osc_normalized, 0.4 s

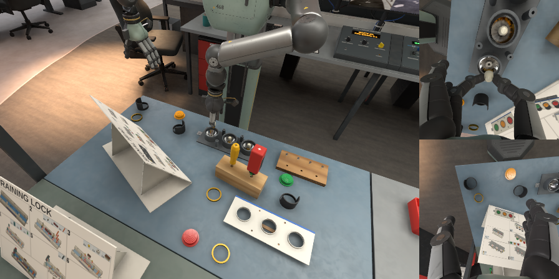R 442 -276 317, 0 0 -100, 0 100 0, 126, tips 0 -75 145, 23 74 147, 0 74 147, -23 74 147. L 445 71 107, -1 -1 -100, 97 26 -1, 11, tips 0 14 144, 23 -79 145, 0 -15 145, -23 -79 145. Base. Camera 1103 356 759, -62 -28 -73, -44 90 2

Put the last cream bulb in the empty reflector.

[0.000, 0.000, 0.000, 0.000, 0.000, 0.000, -1.00, 0.000, 0.000, 0.000, 0.000, 0.000, 0.000, 0.000, 0.000, 0.000, 0.000, 0.000, 0.000, -0.008, -0.046, -0.220, -0.004, 0.007, 0.001, 0.99, 0.000, 0.000, 0.000, 0.000, 0.000, 0.000, 0.000, 0.000, 0.000, 0.000, 0.000, 0.000, 0.000, 0.000, 0.000]
